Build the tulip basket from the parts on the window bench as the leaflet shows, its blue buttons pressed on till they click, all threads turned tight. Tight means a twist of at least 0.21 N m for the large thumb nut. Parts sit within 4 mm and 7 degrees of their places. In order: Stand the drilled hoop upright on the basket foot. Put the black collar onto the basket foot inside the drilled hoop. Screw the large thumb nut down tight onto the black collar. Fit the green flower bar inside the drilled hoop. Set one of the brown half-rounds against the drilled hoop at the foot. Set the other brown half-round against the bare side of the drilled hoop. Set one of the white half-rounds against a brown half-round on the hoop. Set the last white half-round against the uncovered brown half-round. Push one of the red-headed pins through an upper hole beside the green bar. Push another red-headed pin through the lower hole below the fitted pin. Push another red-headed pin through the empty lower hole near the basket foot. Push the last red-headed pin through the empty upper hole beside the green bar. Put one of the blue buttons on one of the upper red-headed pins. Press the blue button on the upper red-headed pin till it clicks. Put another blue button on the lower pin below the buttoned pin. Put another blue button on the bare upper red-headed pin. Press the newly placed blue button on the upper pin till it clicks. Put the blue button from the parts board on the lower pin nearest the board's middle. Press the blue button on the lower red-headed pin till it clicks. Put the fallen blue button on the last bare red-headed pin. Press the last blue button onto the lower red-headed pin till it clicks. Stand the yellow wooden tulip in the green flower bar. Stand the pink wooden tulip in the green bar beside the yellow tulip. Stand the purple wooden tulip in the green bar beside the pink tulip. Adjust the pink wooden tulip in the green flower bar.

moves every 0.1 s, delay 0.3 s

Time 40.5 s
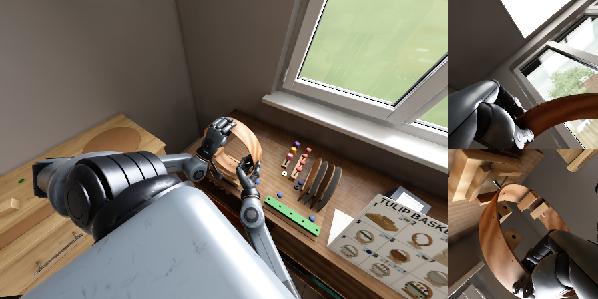C552 R535624334560488579423519561001t517537624i524554625m506554625r487556621e553620200 L512592357563501578494600504000t517461623i524446624m506447624r487451620e405578294 E548551

R501500499
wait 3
R500501502501499500500 L499500500501499500500
R500503504502498501500 L499501501502498500500
R501504505502498501500 L500501501502497501500
R501503505502498501500 L500501501
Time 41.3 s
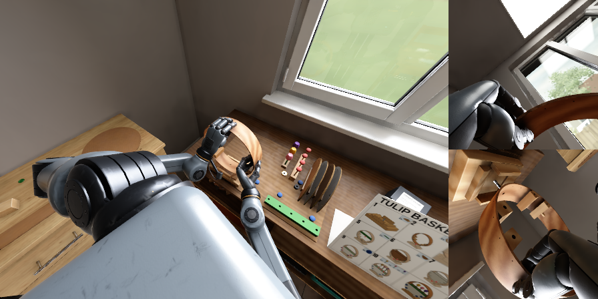C552 R535624335560488579423519561001t517537624i524554625m506554625r487556621e555620200 L511592357563500578494600505000t517461623i524446624m506447624r487451620e405578294 E548551

L499500501501499501500
R500500500
hold
hold
hold
